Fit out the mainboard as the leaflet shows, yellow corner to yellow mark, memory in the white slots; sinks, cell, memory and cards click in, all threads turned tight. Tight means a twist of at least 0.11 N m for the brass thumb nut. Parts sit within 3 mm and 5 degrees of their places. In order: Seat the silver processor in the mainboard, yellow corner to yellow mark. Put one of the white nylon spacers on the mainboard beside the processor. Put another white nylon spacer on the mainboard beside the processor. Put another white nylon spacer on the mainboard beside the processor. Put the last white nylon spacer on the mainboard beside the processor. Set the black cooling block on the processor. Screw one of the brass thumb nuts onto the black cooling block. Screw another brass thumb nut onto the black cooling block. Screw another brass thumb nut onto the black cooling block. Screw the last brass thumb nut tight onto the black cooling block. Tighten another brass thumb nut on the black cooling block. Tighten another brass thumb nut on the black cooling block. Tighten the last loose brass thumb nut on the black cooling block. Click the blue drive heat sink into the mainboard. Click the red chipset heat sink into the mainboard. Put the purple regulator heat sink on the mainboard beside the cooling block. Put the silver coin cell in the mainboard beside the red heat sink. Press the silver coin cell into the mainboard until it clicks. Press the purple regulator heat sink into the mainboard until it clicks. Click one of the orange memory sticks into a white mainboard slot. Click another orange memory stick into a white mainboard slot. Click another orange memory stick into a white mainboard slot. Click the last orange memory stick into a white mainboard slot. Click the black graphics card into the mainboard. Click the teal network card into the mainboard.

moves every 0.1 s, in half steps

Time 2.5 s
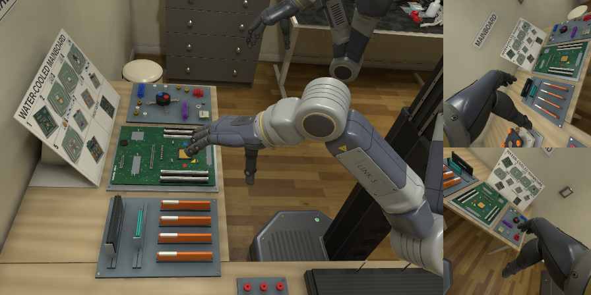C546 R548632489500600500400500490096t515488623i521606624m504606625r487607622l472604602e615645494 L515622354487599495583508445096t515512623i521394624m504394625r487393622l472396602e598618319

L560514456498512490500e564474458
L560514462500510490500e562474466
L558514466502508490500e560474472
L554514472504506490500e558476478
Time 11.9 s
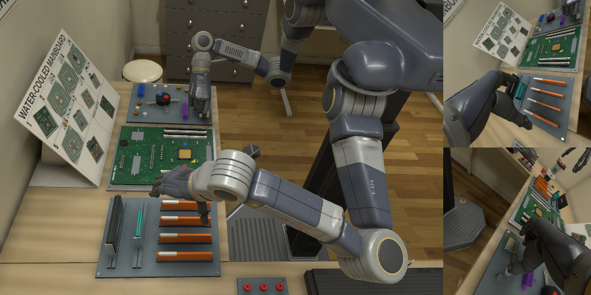C546 R502701485501600500508500400030t516516607i516579608m506544574r490540566l478539559e567673516 L496659357500600500576500435096t515512623i521394624m504394625r487393622l472396602e582638322

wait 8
R504498502
hold
R502500502
hold
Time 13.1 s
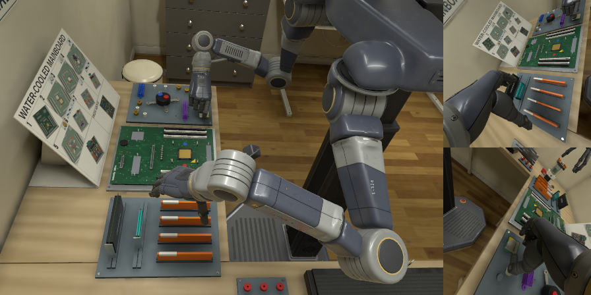C546 R502700485500600500507500400030t516516607i516579608m506544574r490540566l478539559e568673515 L496659357500600500576500435096t515512623i521394624m504394625r487393622l472396602e582638322

hold
R502508502
R504518500498500502500
R504522500
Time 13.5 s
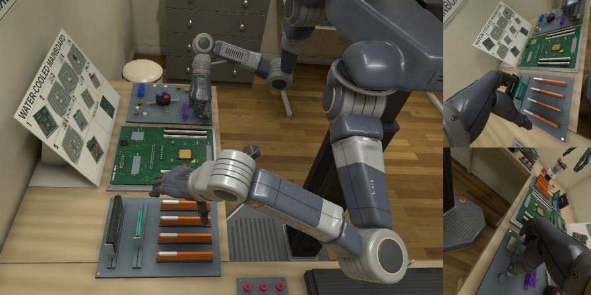C546 R502703485500600499507499400030t516516607i516579608m506544574r490540566l478539559e569674514 L496659357500600500576500435096t515512623i521394624m504394625r487393622l472396602e582638322

R504520500
R504514502
hold
hold
Rt500501500i500498500
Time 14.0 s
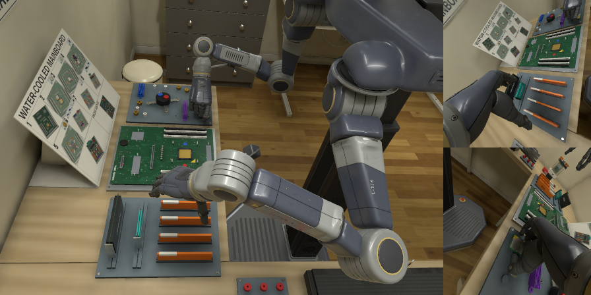C546 R503706485500600499507499400030t516516607i516579608m506544574r490540566l478539559e570674512 L496659357500600500576500435096t515512623i521394624m504394625r487393622l472396602e582638322

Rt501505499i501495500
hold
Rt501505500i501495500
Ri500495500
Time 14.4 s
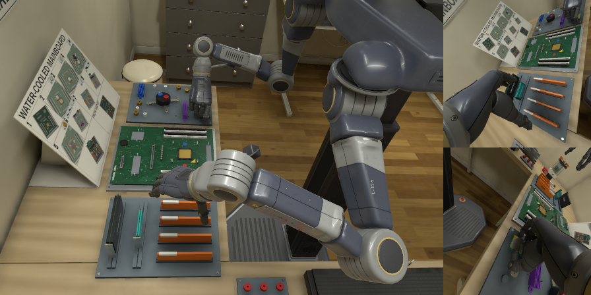C546 R503706485500600499507500400022t517521607i517573608m506544574r490540566l478539559e570674512 L496659357500600500576500435096t515512623i521394624m504394625r487393622l472396602e582638322

Ri500495500
Rt500498500i500499500
Rt500500499i501498499m500500499r500500499l501500499
Rt500502498i501497498m500500497r500500497l501500497
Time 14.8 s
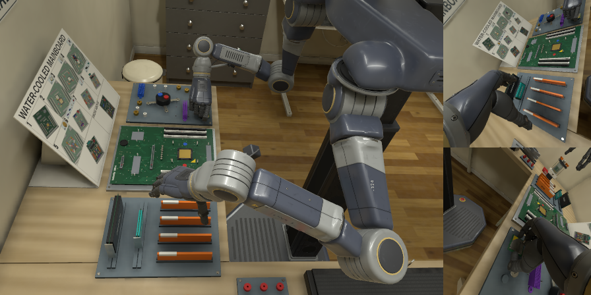C546 R503706485500600500507500400022t517520607i517571608m506544573r490540565l479539559e570674512 L496659357500600500576500435096t515512623i521394624m504394625r487393622l472396602e582638322

Rt500504499i501495499
Ri500495499m500500497r500500497l501500497
Rm500500497r500500497
Rm500500497l500500498
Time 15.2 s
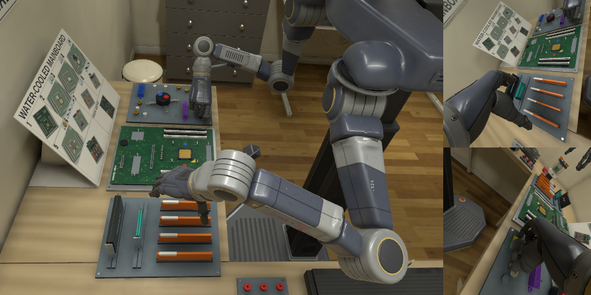C546 R503705485500600499507500400022t517521607i517571608m506544569r490540561l479539555e570674512 L496659357500600500576500435096t515512623i521394624m504394625r487393622l472396602e582638322

R500500500i501495498m500500497r500500497l500500498
R500498500
R502494502m500500497r500501498l500501498
R502482502
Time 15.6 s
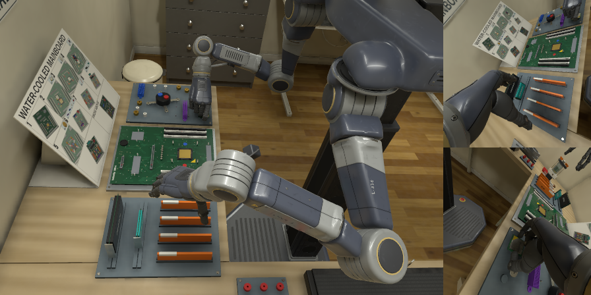C546 R503704485500600500507500400022t517521607i517571608m506544566r490540559l479540553e569674512 L496659357500600500576500435096t515512623i521394624m504394625r487393622l472396602e582638322

R502470500
R502460498m500501499r500501499l500501499
R500452496
R495460470
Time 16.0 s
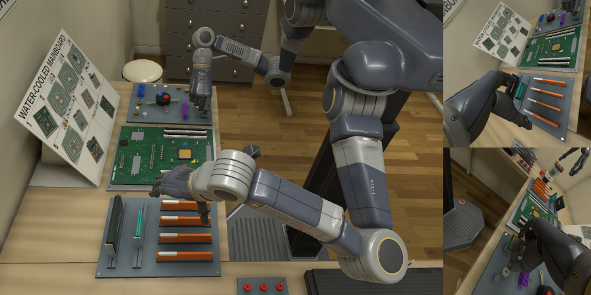C546 R502695484500600500507500400022t517521607i517571608m506545564r490541558l478541552e567673516 L496659357500600500576500435096t515512623i521394624m504394625r487393622l472396602e582638322

R486478440500502500500r499501499
R482490417
R479496405
R477500401
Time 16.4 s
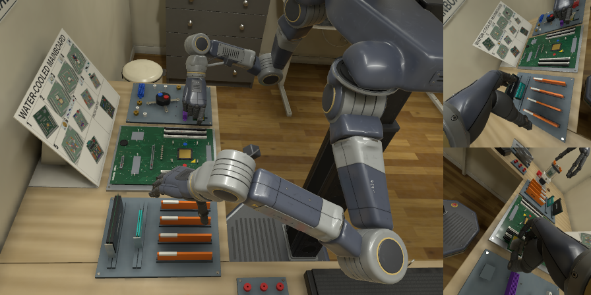C546 R498694465500600500507500400022t517521607i517571608m506545564r490542557l478541552e559672517 L496659357500600500576500435096t515512623i521394624m504394625r487393622l472396602e582638322

R475500401e434484506
R477500401498502500500e428482500
R477500401e428480488
R479504409
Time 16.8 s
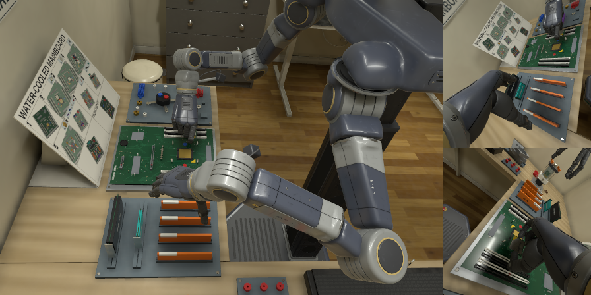C546 R492694443501600500506500400022t517521607i517571608m506545564r490542557l478541552e543668517 L496659357500600500576500435096t515512623i521394624m504394625r487393622l472396602e582638322

R482508425
R489518452
R495528482
R500528500
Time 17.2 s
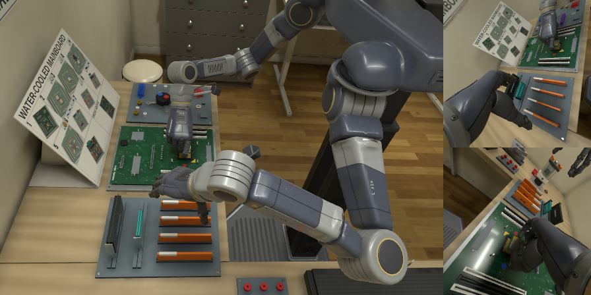C546 R490698433500600500506500400022t517521607i517571608m506545564r490542557l478541552e536666513 L496659357500600500576500435096t515512623i521394624m504394625r487393622l472396602e582638322

R502522504
R502512504
hold
hold
hold
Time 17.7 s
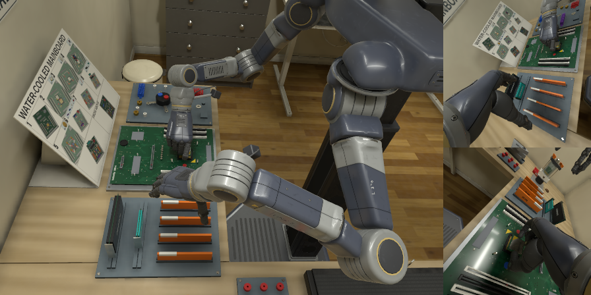C546 R490701434500600499506499400022t517521607i517571608m506545564r490542557l478541552e538667513 L496659357500600500576500435096t515512623i521394624m504394625r487393622l472396602e582638322

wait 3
R502506500
R502512500
R502514500
R502510502
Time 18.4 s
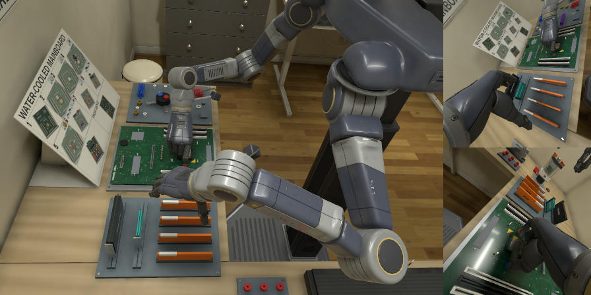C546 R490703434500600499506499400022t517521607i517571608m506545564r490542557l478541552e539668512 L496659357500600500576500435096t515512623i521394624m504394625r487393622l472396602e582638322

R502506502
hold
hold
Rt500502499i500497499
Rt500499500i500499500
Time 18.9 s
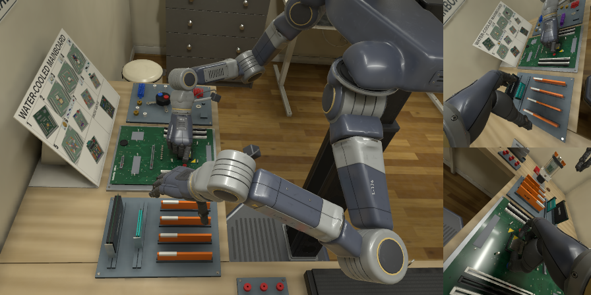C546 R490704434500600499506499400022t517521607i517571608m506545564r490542557l478541552e539668512 L496659357500600500576500435096t515512623i521394624m504394625r487393622l472396602e582638322

Rt500498500i500502500
Rt500497500i500503500
Rt499496500i500505500
Rt498494502i499507500m500499502r500500502l500500502
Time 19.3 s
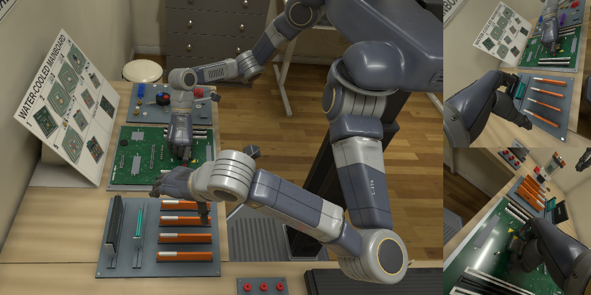C546 R490704434500600499506499400027t516517607i517574608m506545564r490542557l478541552e539668512 L496659357500600500576500435096t515512623i521394624m504394625r487393622l472396602e582638322

Ri499507500m500499505r500500504l501498503
Rt499495502i499503500m500499507r500499503l501497503
R502498502500500500500t501500499m500500506r501497504l500499503
R502498502t500502499m500500504r500498504l500500502
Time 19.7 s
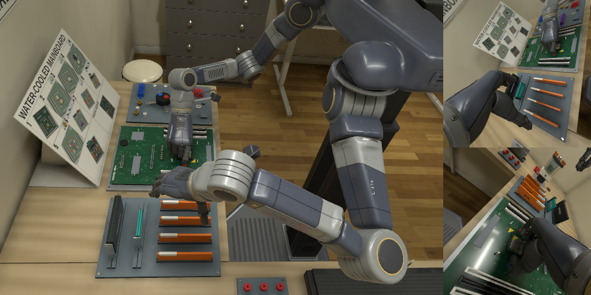C546 R490704434500600500506500400033t516514608i516579608m506544572r490539562l478539556e539668512 L496659357500600500576500435096t515512623i521394624m504394625r487393622l472396602e582638322

R502486502t500502499m500500503r500499503
R502462502t500501499r500500502l501499502
R502446500l501500502
R502444500r500501501
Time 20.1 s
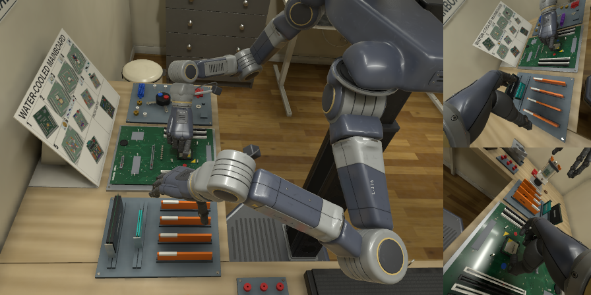C546 R490695433500600500506500400031t516515607i516579608m506543574r490539565l479539558e537666513 L496659357500600500576500435096t515512623i521394624m504394625r487393622l472396602e582638322

R502456502r500501501l500500501
R502478502r500501501l500500501
hold
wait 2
Rt500500501i500501502
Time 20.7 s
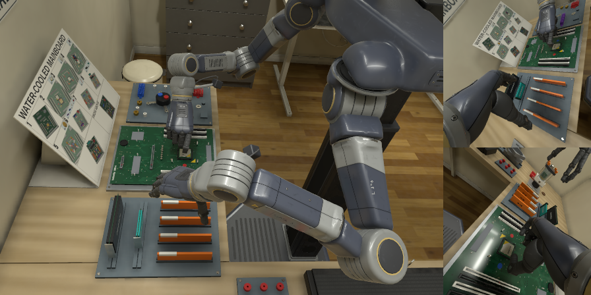C546 R490691433500600500506500400031t516515607i516579608m506543574r490540566l479539559e534665513 L496659357500600500576500435096t515512623i521394624m504394625r487393622l472396602e582638322

Rt502496508i499506510
Rt502487515i499516516
Rt500478514i500520513
Rt498478507i501514505
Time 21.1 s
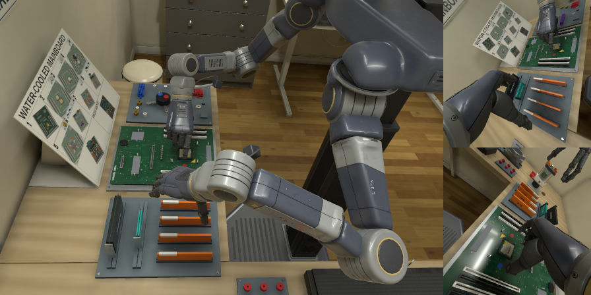C546 R490691433500600500506500400059t517497623i515600625m506543574r490540566l479539559e534665513 L496659357500600500576500435096t515512623i521394624m504394625r487393622l472396602e582638322

Rt500486501i501509500
Rt499494499
hold
hold
hold
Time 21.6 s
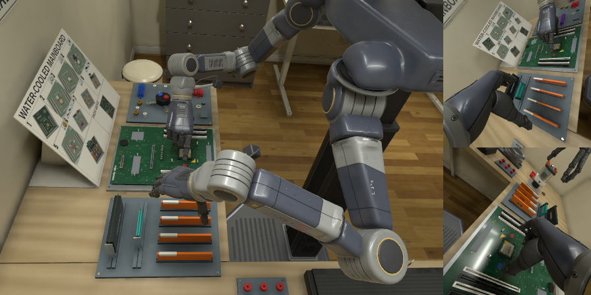C546 R490691433500600500506500400072t516488623i515606624m506543574r490540566l479539559e534665513 L496659357500600500576500435096t515512623i521394624m504394625r487393622l472396602e582638322

R489498518500498500500t499513502i499492502
R471498537500496500500t499517502i499489502
R454498555500494500500t500515501i500487501e479480523
R442498570500492500500t500510500i500489500e475474527
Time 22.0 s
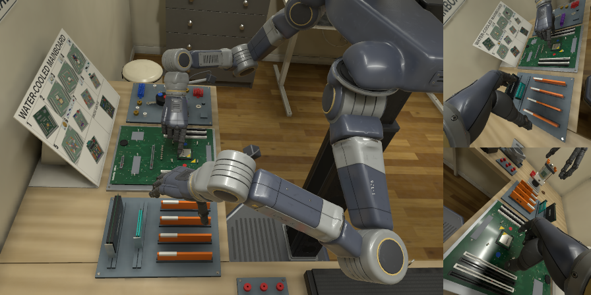C546 R484691440500600500509500400050t515503625i515594626m506543574r490540566l479539559e532663516 L496659357500600500576500435096t515512623i521394624m504394625r487393622l472396602e582638322

R438498576500492500500t500510500i500490500e473472525
R438498576500490500500t500512500i500489500
R438498576500490500500t500511500i500489500
R438498574500492500500t500509500i500489500
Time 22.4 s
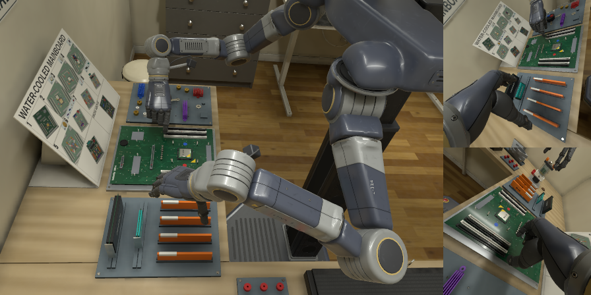C546 R470691457501600500516500401030t515516625i515580626m506543574r490540566l479539559e526656520 L496659357500600500576500435096t515512623i521394624m504394625r487393622l472396602e582638322

R438498574500492500500t500508500i500488500
R438498574500490502500t500509500i500489500
R442500572502490502500t501506499i501492499
R450504564502492500500t500502500i500496500
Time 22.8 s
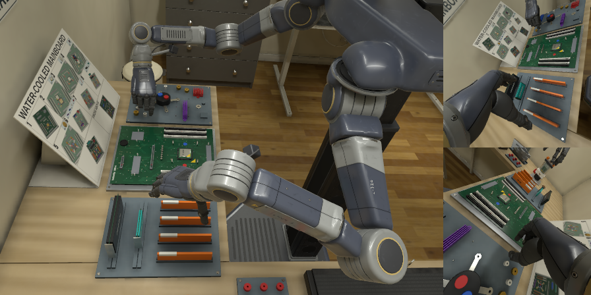C546 R456691473500600500523500403014t515526625i515567626m506543574r490540566l479539559e518648522 L496659357500600500576500435096t515512623i521394624m504394625r487393622l472396602e582638322

R467516539t500506499i500493499
R487528518t501515496i502485496m500500497r500500497l500500498
R498528506t500501500i500501500m499500500r499500500l500500501
R502522502m500500501r500500501l500500501
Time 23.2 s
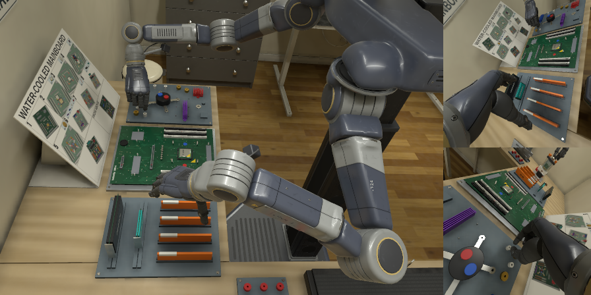C546 R451696478501600500524500403000t516536623i516556623m506543573r490540564l478539558e515645521 L496659357500600500576500435096t515512623i521394624m504394625r487393622l472396602e583638322

R502512502
hold
hold
hold
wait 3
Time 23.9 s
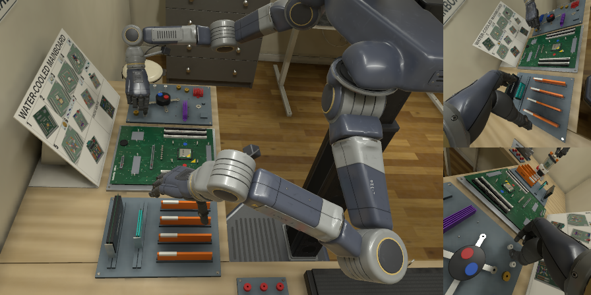C546 R451697479500600500524500403010t515529624i515565625m506544574r490540566l478539560e515646520 L496659357500600500576500435096t515512623i521394624m504394625r487393622l472396602e583638322

R502510500
R502522498500498502500
R502524498
R502520500
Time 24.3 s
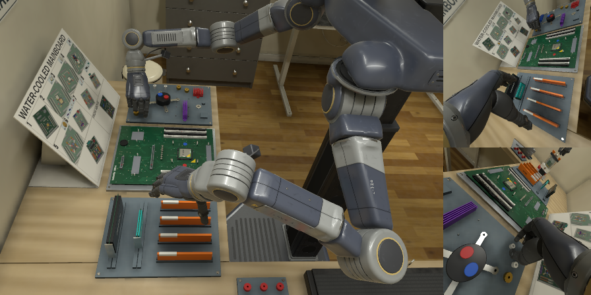C546 R451701478500600500525500403010t515529624i515565625m506544574r490540566l478539560e515646519 L496659357500600500576500435096t515512623i521394624m504394625r487393622l472396602e583638322

R502512502
hold
hold
Rt500506500i500496500
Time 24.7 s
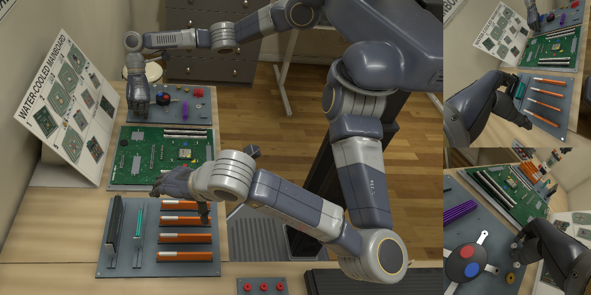C546 R451703478500600500525500403010t515529625i515564625m506544574r490540566l478539560e515647519 L496659357500600500576500435096t515512623i521394624m504394625r487393622l472396602e583638322

hold
Rt500506500i500495500
Rt500505500i501495500
Rt500505500i501495500
